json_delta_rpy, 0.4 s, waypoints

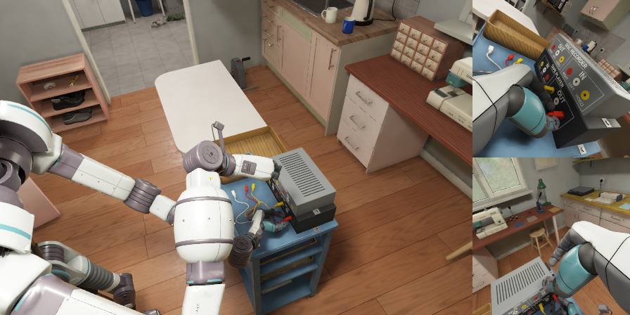R 726 -74 402, 47 47 -74, 70 -71 0, 12, tips 21 35 153, 23 81 155, 9 54 93. L 796 -69 54, 92 -7 -39, -6 -100 4, 5, tips 21 -40 153, 24 -76 155, 9 -54 88. Base. Camera 455 -669 1113, 20 68 -71, 94 -35 -7

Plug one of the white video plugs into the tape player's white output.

{"right": {"position": {"x": 0.0, "y": 0.0, "z": 0.3}, "thumb": {"thumb_x": 0.1, "thumb_y": -0.2, "thumb_z": 0.0}, "index": {"index_x": -0.6, "index_y": 0.0, "index_z": -0.2}, "middle": {"middle_x": -0.7, "middle_y": 0.0, "middle_z": -0.7}}, "left": {"position": {"x": -7.7, "y": 0.6, "z": 16.2}, "rotation": {"roll": -0.1, "pitch": -0.8, "yaw": -0.3}, "grip": 0.09, "thumb": {"thumb_x": 0.9, "thumb_y": 3.3, "thumb_z": 0.0}, "index": {"index_x": -0.1, "index_y": -3.1, "index_z": 0.0}, "middle": {"middle_x": 0.0, "middle_y": 0.0, "middle_z": 3.0}}, "base": {"forward": -0.4, "left": -0.1, "turn_left": 0.0}}
